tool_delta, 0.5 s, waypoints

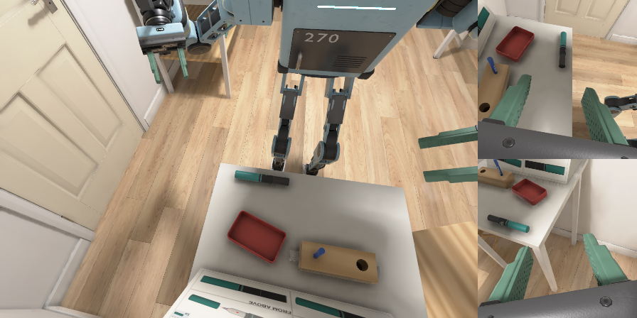R -193 383 495, 21 53 -82, -94 -12 -32, 58. L 302 352 210, -78 59 21, 27 2 96, 58. Base. Camera 614, -5 85 53, 100 6 0

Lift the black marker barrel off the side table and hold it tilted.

R576425638558518519492 L493517686503483495497
